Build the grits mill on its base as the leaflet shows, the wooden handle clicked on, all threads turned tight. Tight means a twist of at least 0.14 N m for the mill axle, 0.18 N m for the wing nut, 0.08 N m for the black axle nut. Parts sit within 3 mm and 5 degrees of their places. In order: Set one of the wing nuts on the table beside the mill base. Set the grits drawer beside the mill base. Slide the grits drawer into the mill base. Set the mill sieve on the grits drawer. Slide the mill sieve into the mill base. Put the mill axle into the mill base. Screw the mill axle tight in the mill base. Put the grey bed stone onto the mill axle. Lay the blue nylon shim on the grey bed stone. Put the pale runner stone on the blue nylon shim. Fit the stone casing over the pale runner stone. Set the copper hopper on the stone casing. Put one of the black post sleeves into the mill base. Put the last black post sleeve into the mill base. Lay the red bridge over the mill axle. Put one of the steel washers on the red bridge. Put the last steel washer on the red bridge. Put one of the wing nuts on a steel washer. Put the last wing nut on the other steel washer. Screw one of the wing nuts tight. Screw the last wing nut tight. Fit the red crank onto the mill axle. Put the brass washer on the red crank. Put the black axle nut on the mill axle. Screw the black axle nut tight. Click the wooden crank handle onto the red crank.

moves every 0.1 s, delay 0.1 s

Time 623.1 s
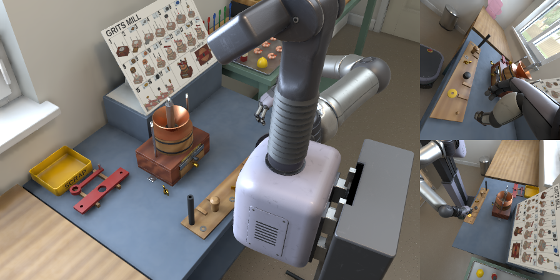C543 R544720510499600499409499458036t513515605i520563605m505564605r492534555e593645462

R543502482501487499500
R551503478500484500500
R559503474500482500500
R563504473500482500500
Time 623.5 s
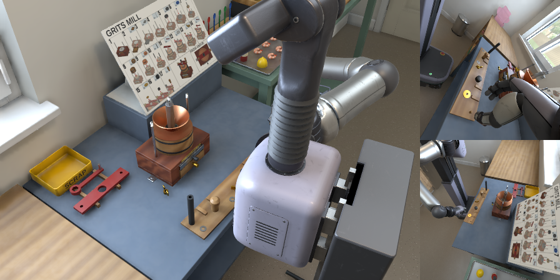C543 R555721505500600500415500448036t513515605i520563605m505564605r492534555e597644458

R565504472500481499500
R565504472500481499500
R562504472499481499500
R559504474499483499500
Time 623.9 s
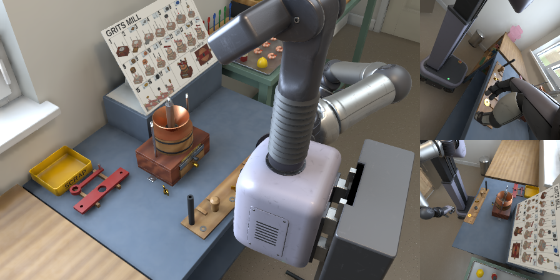C543 R576722497499600500427500432036t513515605i520563605m505564605r492534555e601643451

R551503477500485499500
R543502481500487499500
R531501486500490500500
R522501490500493500500
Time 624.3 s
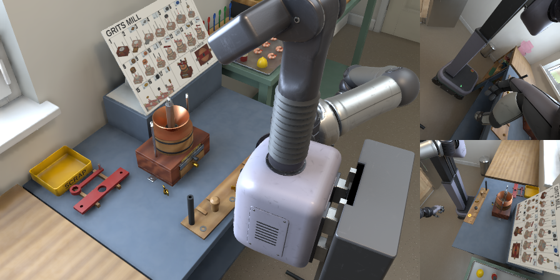C543 R593724490500600500440500420036t513515605i520563605m505564605r492534555e603642447

R512500494
R505500497500498499500
hold
hold
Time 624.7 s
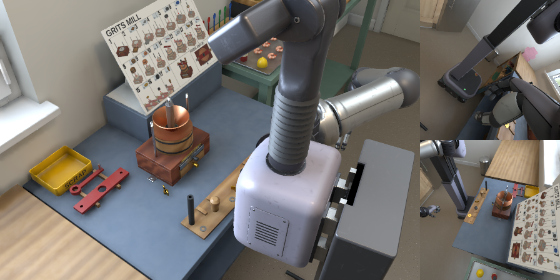C543 R599724487500600500445500417036t513515605i520563605m505564605r492534555e604642446

hold
R499500499
R499502499
R499506499e500508501
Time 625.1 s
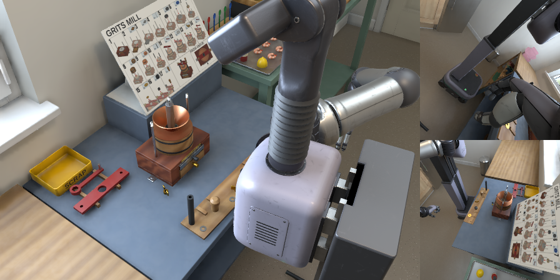C543 R599724487500600500445500416036t513515605i520563605m505564605r492534555e604642446

R499510500e500513501
R498515500e500518500
R498519500e500521500
R498523500e499524502
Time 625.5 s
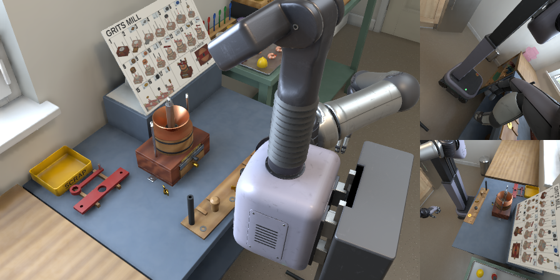C543 R599728487500600500445500416036t513515605i520563605m505564605r492534555e604645446

R499527500e499527502
R499531500e498530502
R499533499e499533502
R499534499e499534502
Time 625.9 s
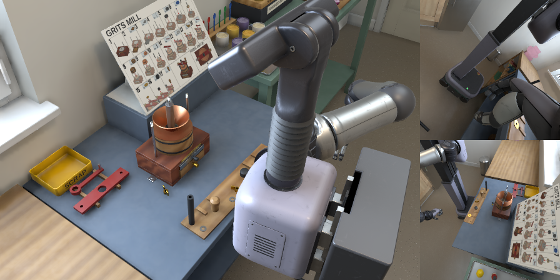C543 R599737487500600500445500416036t513515605i520563605m505564605r492534555e604653446

R499533499e499533501
R499530500e500533500
R499530500e499531501
R499529500e500532500
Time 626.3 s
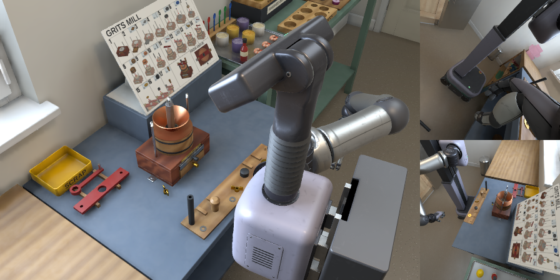C543 R599747487500600500445500416036t513515605i520563605m505564605r492534555e604663447

R499530499e499531501
R499530499e500532501
R499528499e500530501
R499527499e500529501
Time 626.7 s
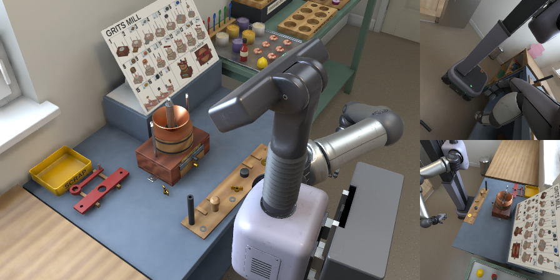C543 R599757487500600500445500416036t513515605i520563605m505564605r492534555e604673447

R499526500e499527501
R499528500e499529501
R499530500e499531501
R499529500e500532500
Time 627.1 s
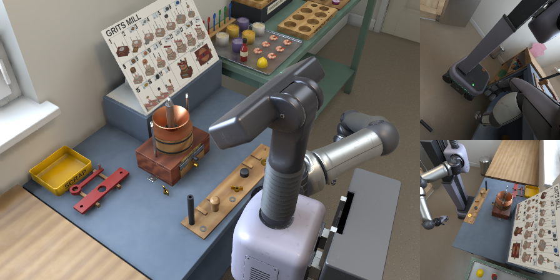C543 R599766487500600500445500416036t513515605i520563605m505564605r492534555e604681447

R499530499e500532501
R499529499e500531501
R499528499e500530501
R499527500e499528500
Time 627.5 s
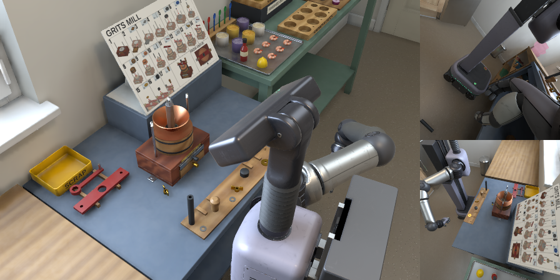C543 R599775487500600500445500416036t513515605i520563605m505564605r492534555e604691447

R499528500e499529501
R499530500e499531501
R499531500e499532500
R499531499e500532500
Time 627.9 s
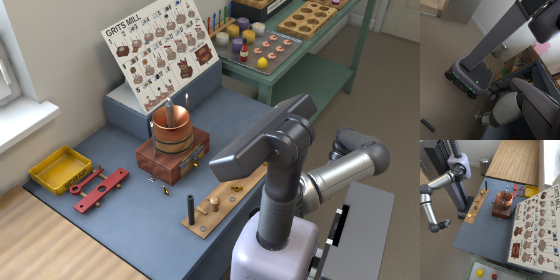C543 R599785487500600500445500416036t513515605i520563605m505564605r492534555e604700447

R499529499e500531500
R499528499e500530500
R499529500e499530500
R499529500e499531500
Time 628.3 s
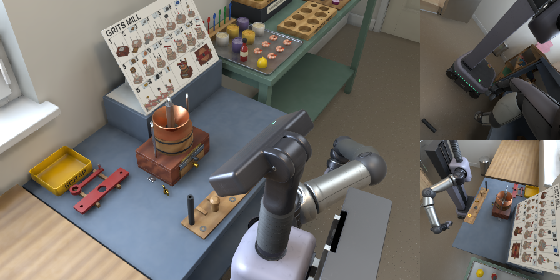C543 R599794487500600500445500416036t513515605i520563605m505564605r492534555e604710447

R499530500e499531500
R499530500e500533501
R499530499e500531501
R499526500e500528500
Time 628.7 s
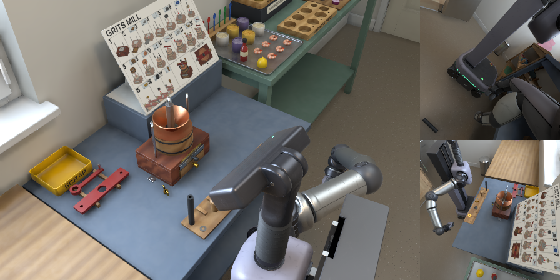C543 R599804487500600500445500416036t513515605i520563605m505564605r492534555e604719447

R499525499e500526501
R499522500e499523500
R499525500e499526501
R499526500e500529500
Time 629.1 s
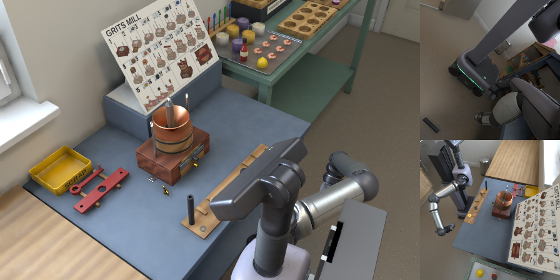C543 R599812487500600500445500416036t513515605i520563605m505564605r492534555e604728446

R499527500e500530500
R499524499e500528499
R500520499e500523500
R500516499e500519500
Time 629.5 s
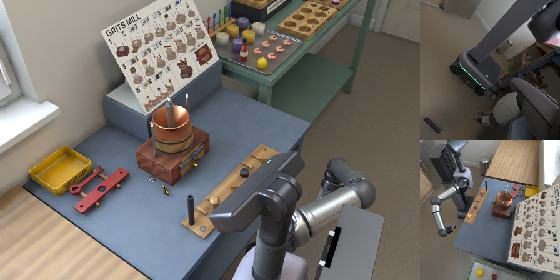C543 R599820487500600500445500416036t513515605i520563605m505564605r492534555e604737446

R499511500e500514500
R499507500
hold
hold
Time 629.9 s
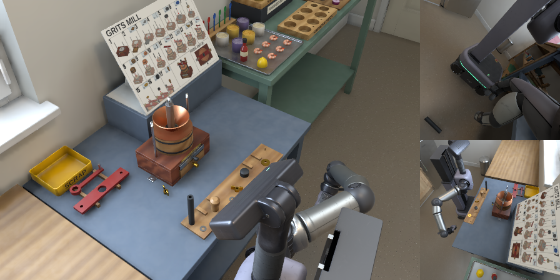C543 R599824487500600500445500416036t513515605i520563605m505564605r492534555e604741446

hold
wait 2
R499502500
R499505500e500507500
R499509500e500511501
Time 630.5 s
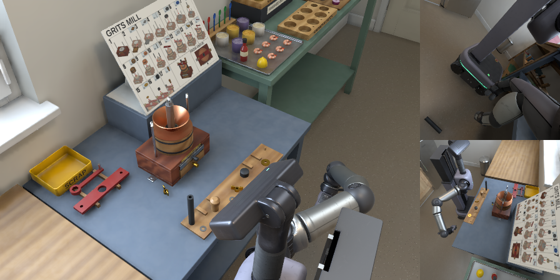C543 R599824487500600500445500416036t513515605i520563605m505564605r492534555e604742446

R499514500e500516500
R499518499e500520500
R499523499e500524500
R499527500e499528501
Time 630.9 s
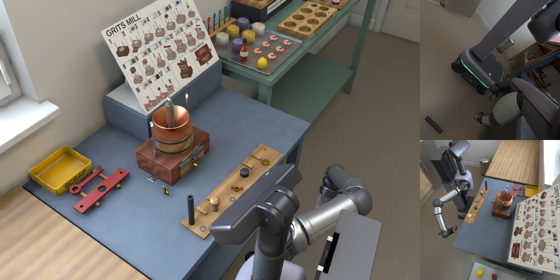C543 R599829487500600500445500416036t513515605i520563605m505564605r492534555e604746446

R500531500e499531502
R500536500e499534503
R499532500e499531502
R499531500e499531501
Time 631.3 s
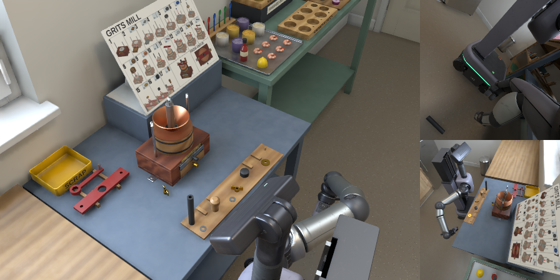C543 R599839487500600500445500416036t513515605i520563605m505564605r492534555e604755446

R500529499e500530501
R500526499e500528501
R500526499e500528500
R500528500e499529500
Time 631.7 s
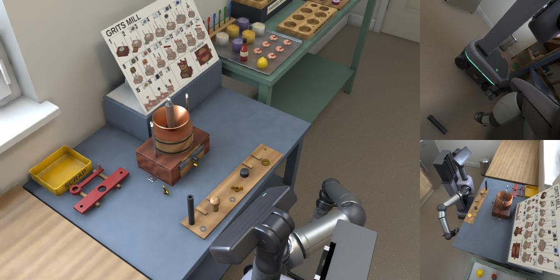C543 R599848487500600500445500416036t513515605i520563605m505564605r492534555e604764447

R499530500e500532501
R499528500e499529501
R499528500e500530500
R500527500e499528500
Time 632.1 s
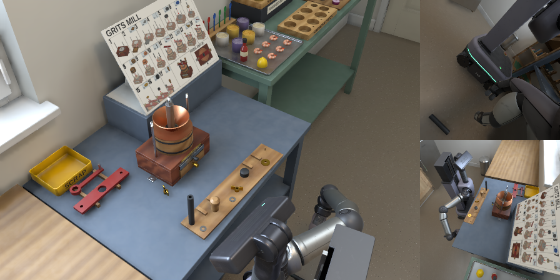C543 R599857487500600500445500416036t513515605i520563605m505564605r492534555e604773447

R500529500e500531500
R500528500e500530500
R499528500e499528500
R499529499e500530501
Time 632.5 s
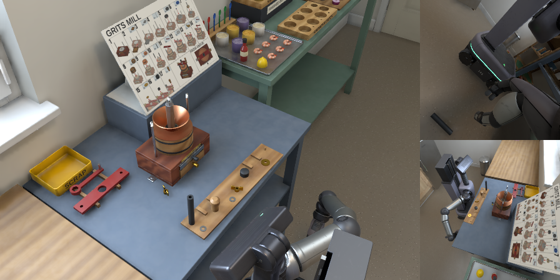C543 R599867487500600500445500416036t513515605i520563605m505564605r492534555e604783447

R499528499e499529501
R499528499e500529500
R500528500e500530500
R500528500e500530500
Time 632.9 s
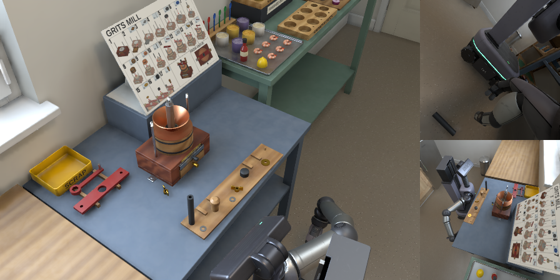C543 R599876487500600500445500416036t513515605i520563605m505564605r492534555e604791447

R500527500e500529500
R500528500e499528501
R500528500e499529501
R499529500e500531500
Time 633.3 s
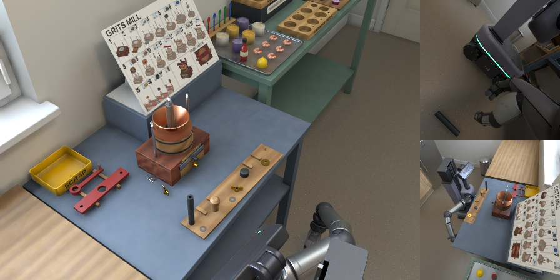C543 R599885487500600500445500416036t513515605i520563605m505564605r492534555e604800447

R499530500e500532500
R499530500e500531500
R500527500e500529500
R500527500e499527500
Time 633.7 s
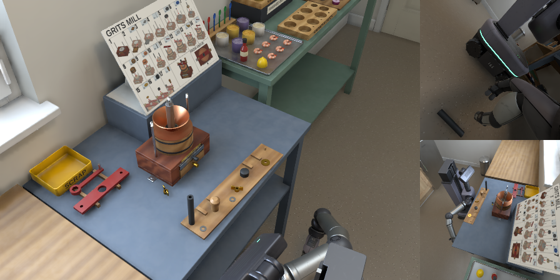C543 R599894487500600500445500416036t513515605i520563605m505564605r492534555e604810447

R500528500e499528500
R500529500e499530500
R499530500e500532500
R499530500e500532500
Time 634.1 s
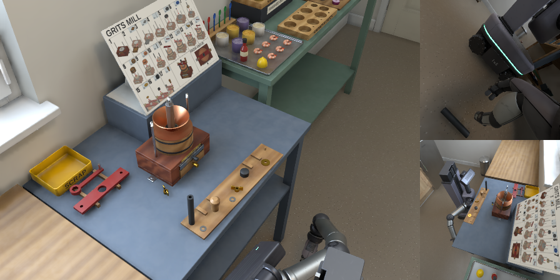C543 R599903487500600500445500416036t513515605i520563605m505564605r492534555e603819447

R500529499e500531500
R500526500e500529499
R500521500e501526498
R499517500e500520499
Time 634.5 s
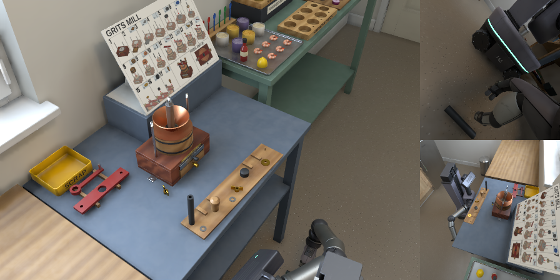C543 R599912487500600500445500416036t513515605i520563605m505564605r492534555e604828447

R499512500e500514500
Re500509500
R500503500
hold
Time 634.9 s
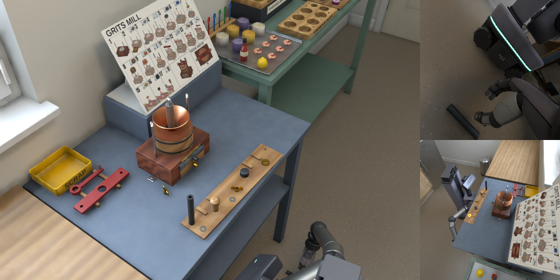C543 R599916487500600500445500416036t513515605i520563605m505564605r492534555e604834446

hold
hold
R500508500
R501516501
R501527503
